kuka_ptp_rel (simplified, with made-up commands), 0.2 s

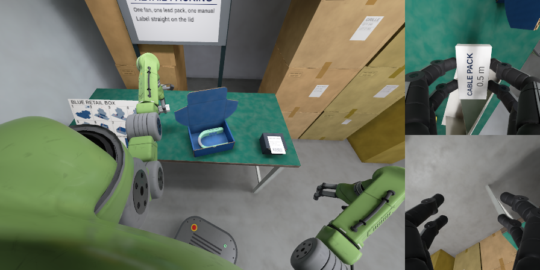R joints 26 -20 77 55 58 -146 -43, 434 -376 150, 0 0 -100, 26 97 0, 79, tips 18 -48 147, 18 47 147, -18 47 147, -18 -48 147. L joints 34 26 58 21 49 -134 56, 532 504 208, 1 0 -100, -76 -65 -1, 41, tips 18 29 147, 18 -28 146, -18 -27 146, -18 29 146. Torso joints 756. Base. Camera 91 29 793, 52 26 -81, 44 -90 0

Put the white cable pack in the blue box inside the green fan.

R: PTP_REL {A1 0.31, A2 -0.45, A3 0.24, A4 0.34, A5 0.20, A6 -0.11, A7 -0.18}
R: GRIP(79.7)
L: PTP_REL {A1 0.04, A2 -0.90, A3 1.13, A4 0.20, A5 0.36, A6 -0.50, A7 0.30}
L: GRIP(25.6)
SET_base({forward 0.4, left 0.4, turn_left -0.03})
